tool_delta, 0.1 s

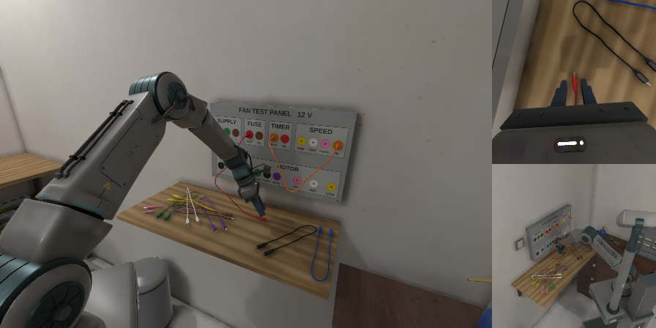R 68 444 738, 45 89 -4, -12 1 -99, 26. Base. Camera 487, 1 34 94, 100 -2 0

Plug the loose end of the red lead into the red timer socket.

R497501508500493500500 B500500500
